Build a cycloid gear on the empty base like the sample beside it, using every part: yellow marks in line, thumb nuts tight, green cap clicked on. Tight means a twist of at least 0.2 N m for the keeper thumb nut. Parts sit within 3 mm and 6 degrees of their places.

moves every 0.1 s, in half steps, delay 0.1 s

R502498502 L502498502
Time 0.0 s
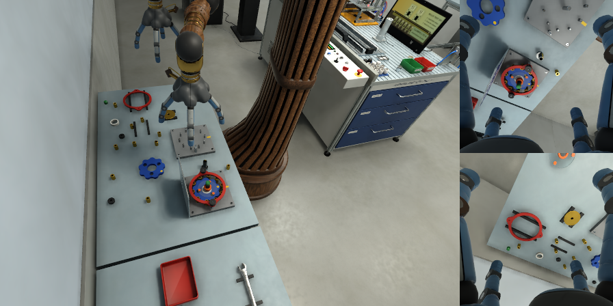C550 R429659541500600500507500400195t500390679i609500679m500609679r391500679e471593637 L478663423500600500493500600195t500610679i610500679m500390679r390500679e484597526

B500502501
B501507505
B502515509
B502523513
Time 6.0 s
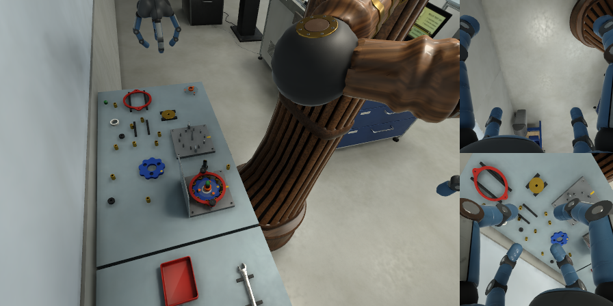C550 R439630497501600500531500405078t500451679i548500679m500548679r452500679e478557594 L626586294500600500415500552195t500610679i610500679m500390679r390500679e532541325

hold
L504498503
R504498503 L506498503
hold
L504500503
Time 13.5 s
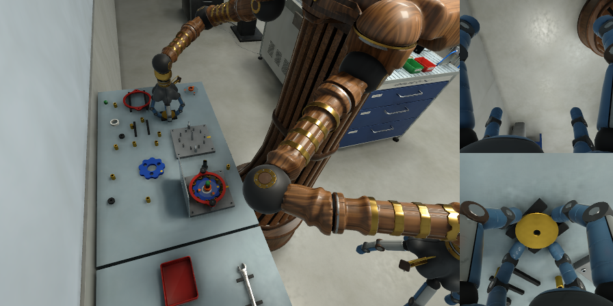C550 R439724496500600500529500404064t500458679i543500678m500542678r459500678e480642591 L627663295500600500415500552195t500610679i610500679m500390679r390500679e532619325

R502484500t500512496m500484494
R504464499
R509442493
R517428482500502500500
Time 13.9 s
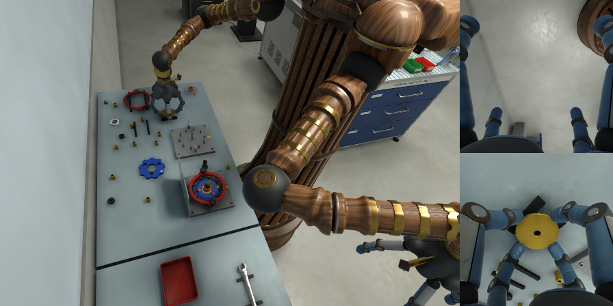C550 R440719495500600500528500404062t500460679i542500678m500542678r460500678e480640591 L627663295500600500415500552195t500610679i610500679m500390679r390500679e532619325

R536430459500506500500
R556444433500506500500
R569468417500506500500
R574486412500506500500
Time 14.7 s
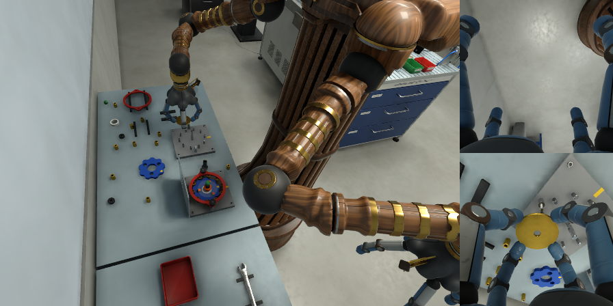C550 R464704464499600500519500402062t500460679i542500678m500542678r460500678e462643570 L627663294500600500415500552195t500610679i610500679m500390679r390500679e532619325

R551498445500504498500e454486431
R536498461e469490449
R519500481498500500500i484501495r514501495e487498476
hold
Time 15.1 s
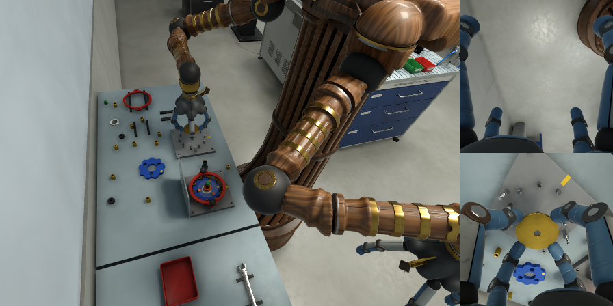C550 R474704453500600501517501401062t500460679i542500678m500542678r460500678e453642555 L627663294500600500415500552195t500610679i610500679m500390679r390500679e532619325

hold
hold
hold
hold
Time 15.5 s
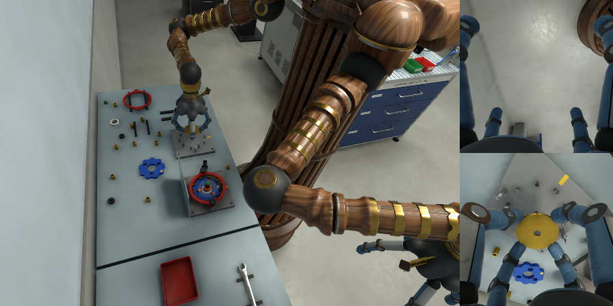C550 R474704453499600500517500401062t500460679i542500679m500542678r460501678e453642554 L627663295500600500415500552195t500610679i610500679m500390679r390500679e532619325

R500498500
hold
R500498502
hold
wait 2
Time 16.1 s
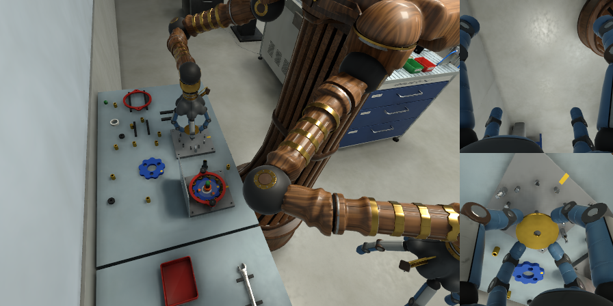C550 R474704453500600500517500401062t500460679i542500679m500542678r460501678e453642554 L627663294500600500415500552195t500610679i610500679m500390679r390500679e532619325

R499508504
R499516506
R501512504
R502506500i483501494
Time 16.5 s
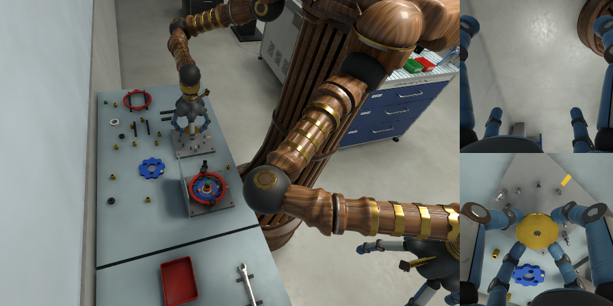C550 R474707453500600500517500401062t500460679i542500679m500542678r460501678e453643555 L627663294500600500415500552195t500610679i610500679m500390679r390500679e532619325

R502502502
R503502505
R501504504
R499504504
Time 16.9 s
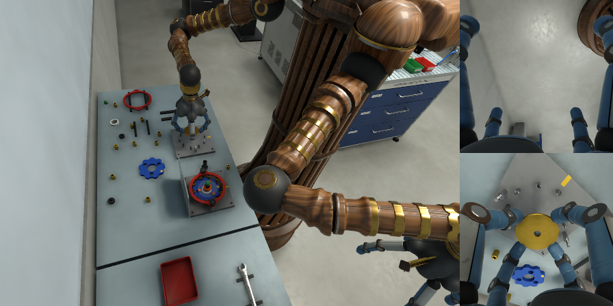C550 R474707453500600500517500402062t500460679i542501679m500542678r460501678e454643555 L627663294500600500415500552195t500610679i610500679m500390679r390500679e532619325

R498502502
R496502499
R498504500
R500506500
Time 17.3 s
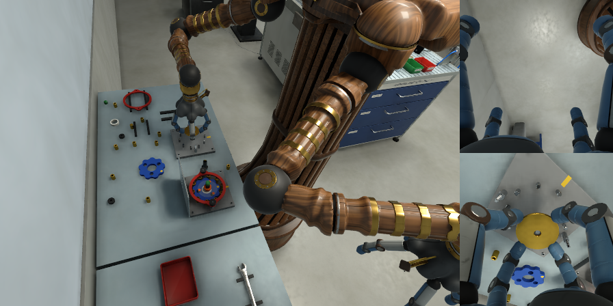C550 R474707453500600500517500402062t500460679i542501679m501542678r461501678e454643555 L627663294500600500415500552195t500610679i610500679m500390679r390500679e532619325

hold
hold
hold
hold
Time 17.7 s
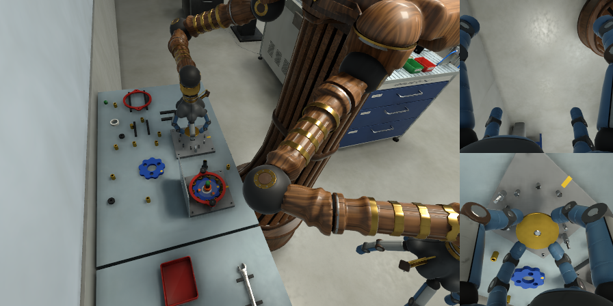C550 R474708453500600500517500402062t500460679i542501679m501541678r461501678e454644555 L627663294500600500415500552195t500610679i610500679m500390679r390500679e532619325

R500514502
R500530502
R498538500
R498538500
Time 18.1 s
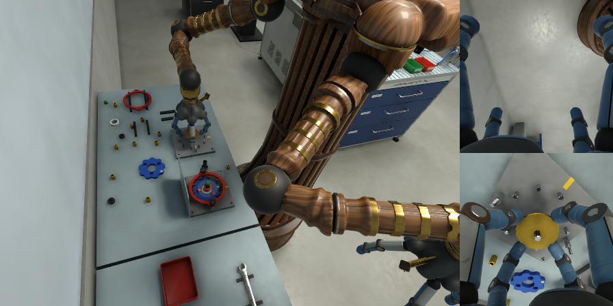C550 R474713453500600500517500401062t500460679i542501679m501542678r461501678e455645556 L627663294500600500415500552195t500610679i610500679m500390679r390500679e532619325

R500532502
R500524502
R500512500
Ri483501493m499485495r512500495
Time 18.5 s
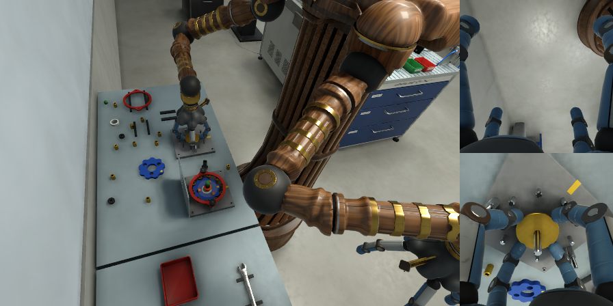C550 R474719453500600500517500402062t500460679i542501679m501541678r461500678e456647556 L627663294500600500415500552195t500610679i610500679m500390679r390500679e532619325

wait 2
Rt500506498i491500497m499493498r506501498
Rt500501500i500500501m500499500r500500501
R498502502500502500500t500499500i501500500m500501500r499500500
Rt500499500i502500500m500502500r498500500
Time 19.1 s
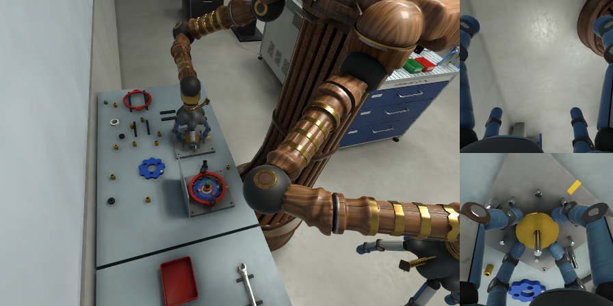C550 R474719453500600500517500401064t500458679i543501679m501542678r460499678e457647556 L627663294500600500415500552195t500610679i610500679m500390679r390500679e532619325

Rt500498500m499503500r497501500
R500500500t500498499i502500500m498504500r496501500
R500498500t500498499i503499500m498505500r495501500
R502496500m498506501
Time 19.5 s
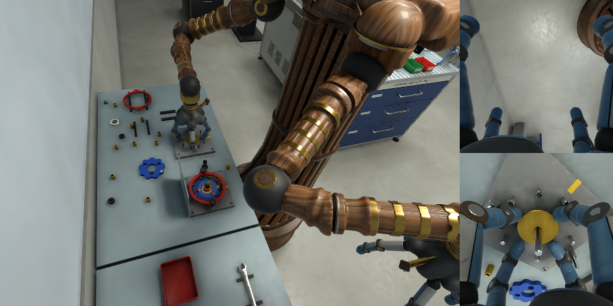C550 R474719453500600500516500401066t500456679i545502679m502542677r460499677e457647556 L627663294500600500415500552195t500610679i610500679m500390679r390500679e532619325

R502494502i503499500m497506501r495502501
R500490502m497506501r496502501
R500482500m497505501r496502501
R502474500i499500500
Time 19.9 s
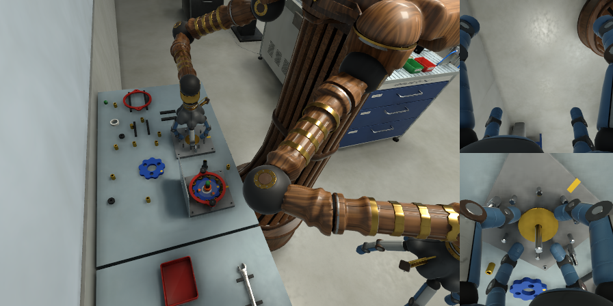C550 R473717453500600500516500401072t500455678i548501679m500547678r455500678e456647556 L627663294500600500415500552195t500610679i610500679m500390679r390500679e532619325

R502480502t500499500i498500500m500500501r500500501
Rm501497500r501499500
Rm501497500r501499500
Ri500499500
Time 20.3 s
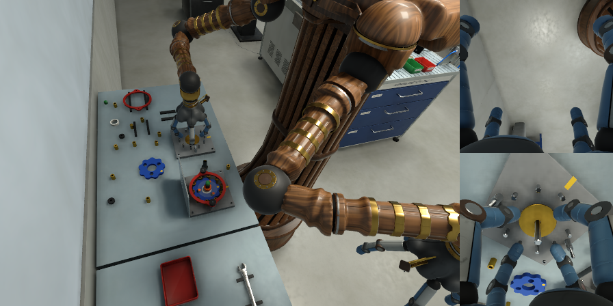C550 R474714453500600500516500401074t500454678i546501679m500547678r454500679e456646556 L627663294500600500415500552195t500610679i610500679m500390679r390500679e532619325

R502494502t500502500i497499500r502500500
R502468502t500507500i492499500m500493500r508500500
R502438498500498500500t500511500i488500500m500489500r511500500
R514420474500490500500t500511500i488500500m500489500r511500500e460466458
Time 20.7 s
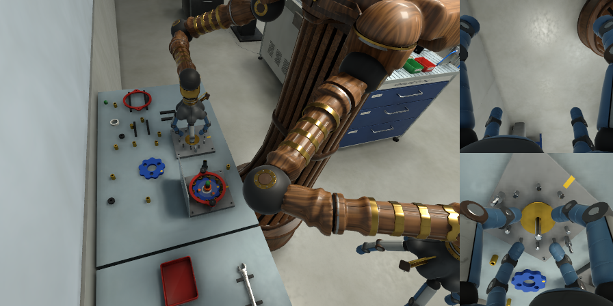C550 R474707453500600500517500401061t500461678i540500679m500541679r460500679e454644555 L627663294500600500415500552195t500610679i610500679m500390679r390500679e532619325

R528420445500480500500t500511500i488500500m500489500r512500500e433434417
R543446415500470500500t500511500i488500500m500489500r512500500e433440379
R552476394500464498500t500506500i494500500m500489500r507500500e454474356
R557496387500462498500t500504500i494500500m500495500r505500500e475498351
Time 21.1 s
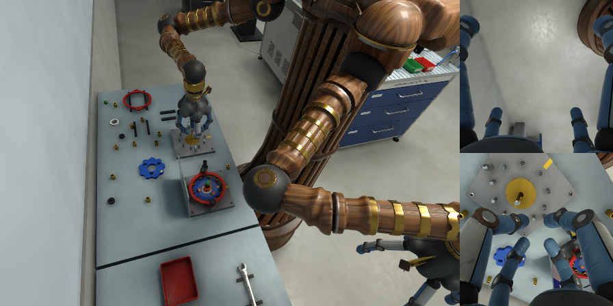C550 R480696439499600500533500406037t500473679i528500679m500530679r472500679e443634540 L627663295500600500415500552195t500610679i610500679m500390679r390500679e532619325

R556506395498464500500t500503500m500495500r503500500e490500363
R544518420498474500500t500503499i494500498m500497498r505500498
R530528448498484500500t500501500i499500499m500499500r502500500
R514522476498492500500t500502499i496500498m500497498r504500498
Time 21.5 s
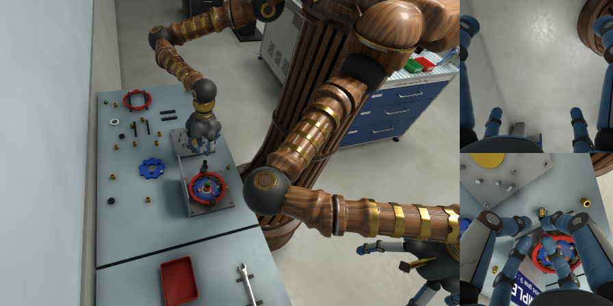C550 R490698418500600501554501416027t500477678i522500678m500524678r477500678e440634510 L627663294500600500415500552195t500610679i610500679m500390679r390500679e532619325

Rt500505498i492500496m500492497r508500496
Rt500499500i500501500m500500501r501500500
Rt500502499i497500499m500497499r503500499
R502500502498500500500t500497502i506500503m500504502r495500503
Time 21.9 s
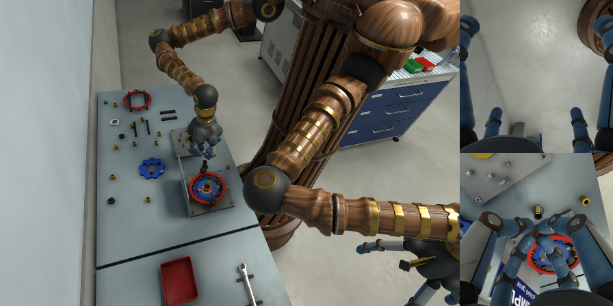C550 R491700416500600501556500417022t500478677i518500676m500520677r481500677e441635507 L627663294500600500415500552195t500610679i610500679m500390679r390500679e532619325

hold
R502498502
hold
hold
R502524502
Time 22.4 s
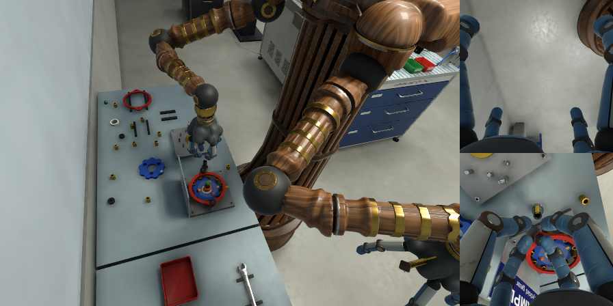C550 R491700416500600500556500417027t500477679i523500679m500523678r478500679e441635507 L627663294500600500415500552195t500610679i610500679m500390679r390500679e532619325

R502548502
R503558505
R501556504
R502546502
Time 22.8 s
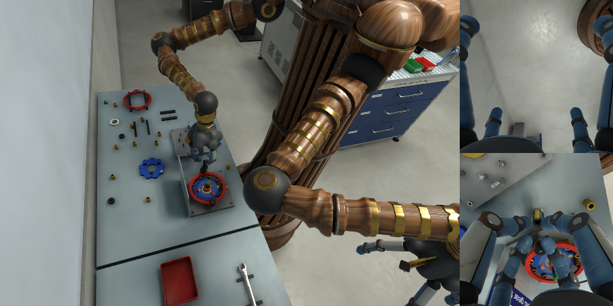C550 R491709416500600500556500417027t500477679i523500679m500523678r477500679e443640508 L627663294500600500415500552195t500610679i610500679m500390679r390500679e532619325

R502534502
R500518502
hold
hold
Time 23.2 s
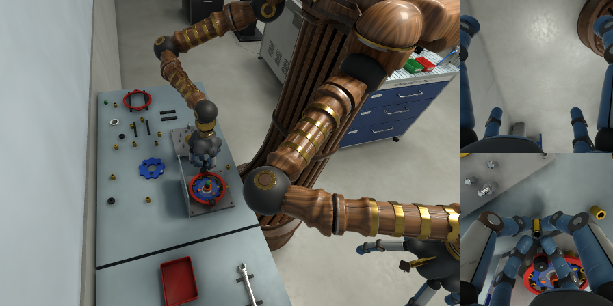C550 R491717416500600500556500417027t500477679i523500679m500523678r477500679e444643509 L627663294500600500415500552195t500610679i610500679m500390679r390500679e532619325

R501498504
hold
hold
hold
R501498504
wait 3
Rt500505500i495500500m500496501r505500500
hold
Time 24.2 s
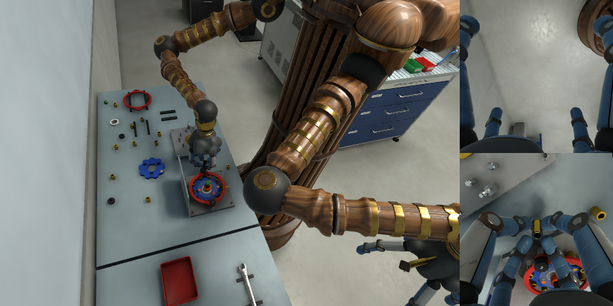C550 R491717416500600500556500417027t500477679i523500679m500523678r477500679e444643509 L627663294500600500415500552195t500610679i610500679m500390679r390500679e532619325

Rt500505500i495500500m500495500r505500500
R502500502500502500500t500505500i494500500m500494500r506500500
Rt500505500i494500500m500494500r505500500
Rt500501500i499500500m500499500r503500500
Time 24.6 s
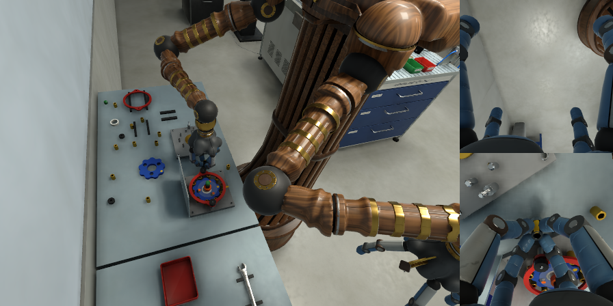C550 R492717416500600500555500417016t500483679i518500680m500518679r483500679e444643509 L627663294500600500415500552195t500610679i610500679m500390679r390500679e532619325

Rt500504497i494500496m500494496r506500496
R500496502498502500500t500507495i488500493m500489493r511500493e498494500
R500482502t500510494i485500491m500485491r514500491
R499462504500506500500t500509495m500487492
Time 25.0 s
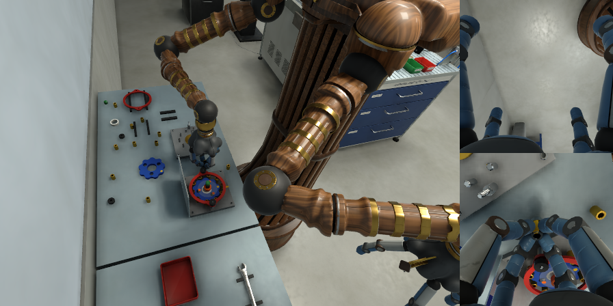C550 R491716416500600499554499416012t500484678i517500679m500516679r485500679e444642509 L627663294500600500415500552195t500610679i610500679m500390679r390500679e532619325

R499438510500522500500r512499493 L501498504
R493422521500540500500
R481422548500560500500i486501492m499488493e490480543
R467434572500576500500e483462572
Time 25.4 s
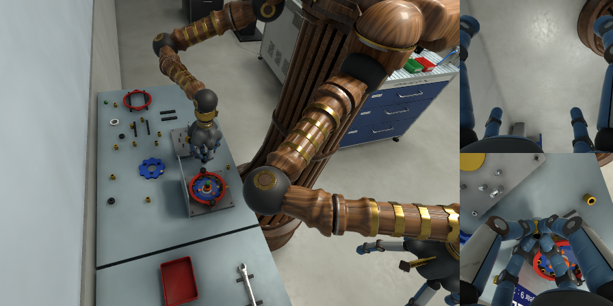C550 R491705418500600499540499408012t500485678i516499679m501516678r485501678e443641511 L627663294500600500415500552195t500610679i610500679m500390679r390500679e532619325

R458460591500584500500e498480599
R453484602500584498500e503472620
R455496601500576498500e513476619
R458498591502564498500e527496609
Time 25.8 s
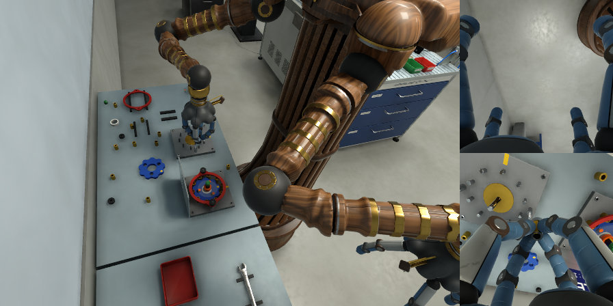C550 R482695436500600499481498402012t500485678i516499679m501516678r485501678e442635533 L627663295500600500415500552195t500610679i610500679m500390679r390500679e532619325

R467500572502544498500e530506585
R476500553502526500500e522500560
R488500529502514500500i486502492m498488493r512498493
R497500510
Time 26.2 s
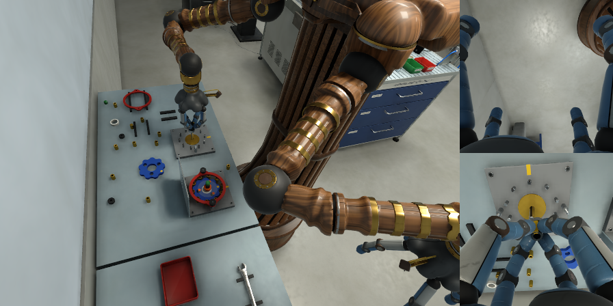C550 R475695452500600499447499415012t500485678i516499679m501516678r485501678e448634553 L627663295500600500415500552195t500610679i610500679m500390679r390500679e532619325

hold
hold
R502506502500514500500
R501514504500526500500
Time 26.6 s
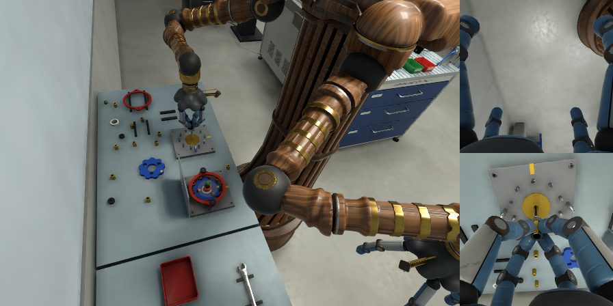C550 R474695453500600500445500416012t500485678i516500679m500516678r485500678e448634554 L627663294500600500415500552195t500610679i610500679m500390679r390500679e532619325

R501518504500520502500
R502518502
R502522502
R502530502
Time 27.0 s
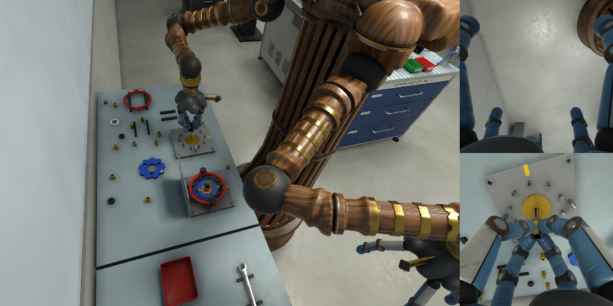C550 R474699453500600500435499424012t500485678i516500679m500516678r485500678e451639555 L627663295500600500415500552195t500610679i610500679m500390679r390500679e532619325

R500538502500500500500
R502544502
R502540502
R502530502
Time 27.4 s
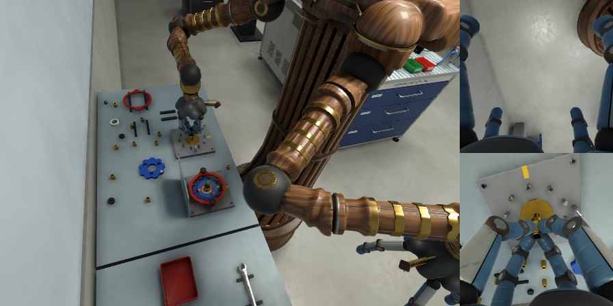C550 R474708454500600500435500424012t500485678i516500679m500516678r485500678e453642555 L627663294500600500415500552195t500610679i610500679m500390679r390500679e532619325

R500514502
hold
hold
hold
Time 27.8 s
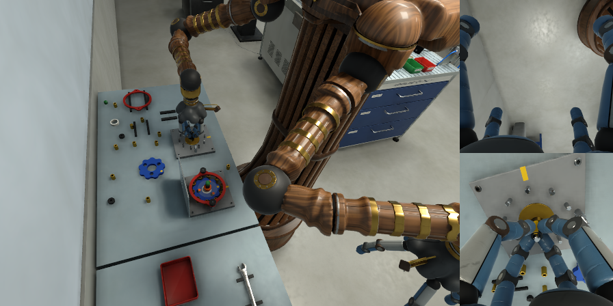C550 R474712454500600500435500424012t500485678i516500679m500516678r485500678e454644556 L627663294500600500415500552195t500610679i610500679m500390679r390500679e532619325

hold
Rt500504498i493501496m499494497r506499497
Rt500501500i499500500m500499500r501500500
Rt500499500i501500500m500501500r499500500
R502500502500502500500t500498500i501500500m500502500r498500500
Rt500498499i502500499m500502499r498500499
R502498502t500497499i502500499m500503499r497500499
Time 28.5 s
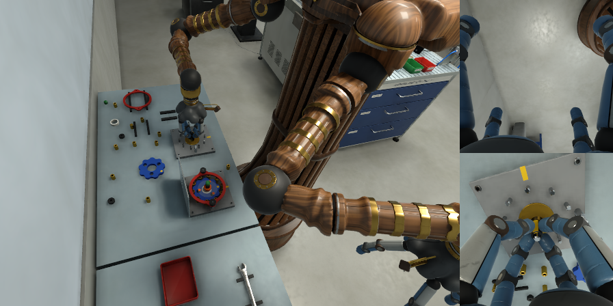C550 R474712454500600500434500424016t500483679i518500679m500518679r483500679e454644556 L627663294500600500415500552195t500610679i610500679m500390679r390500679e532619325

R502496502t500492500i508500500m500508500r491500500
R500492502t500487501i513500501m500514501r486500501
R495476503t500486501i514500501m500514501r485500501e490484499
R487460506i510500500
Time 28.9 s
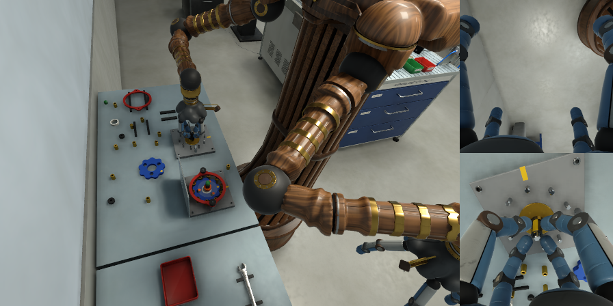C550 R474711454500600500434500425031t500474679i525500679m500525678r475500678e454644556 L627663295500600500415500552195t500610679i610500679m500390679r390500679e532619325

R456458512
R422466519
R395480525500502500500
R381494529
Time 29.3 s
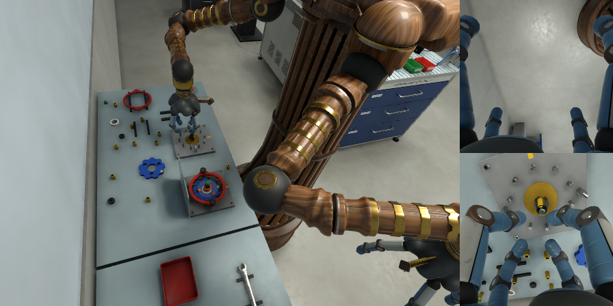C550 R464703456500600500434500425050t500465679i535500679m500535679r465500679e452637559 L627663294500600500415500552195t500610679i610500679m500390679r390500679e532619325

R374498532500504500500e500468528
R376498530e497470522
R376498530500502502500e493472509
R377500528500502502500e492478503
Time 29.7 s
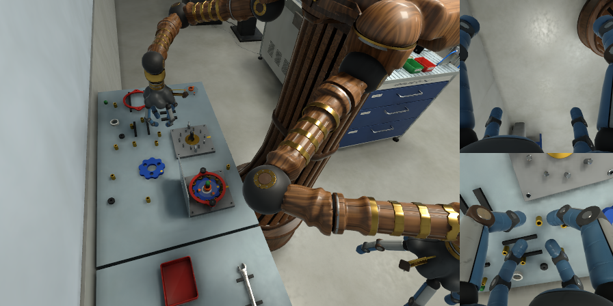C550 R437702462501600500433501426050t500465679i535500679m500535679r465500679e452630565 L627663295500600500415500552195t500610679i610500679m500390679r390500679e532619325

R377498528500504502500e489480494
R376498530e486480488
R376498530499502504500e483480481
R379500529499502504500e480484473
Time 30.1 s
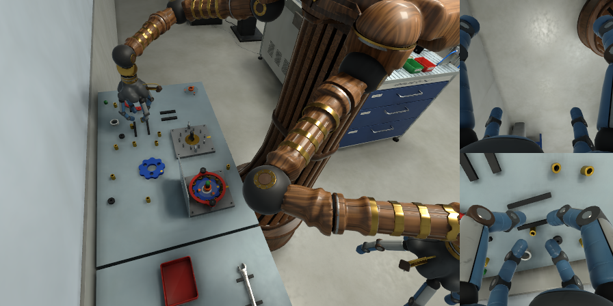C550 R409702469501600500431501427050t500465679i535500679m500535679r465500679e450625565 L627663295500600500415500552195t500610679i610500679m500390679r390500679e532619325

R385502528e479490465
R398508523500502502500e479492461
R427524516e485504463
R458536510e494512475
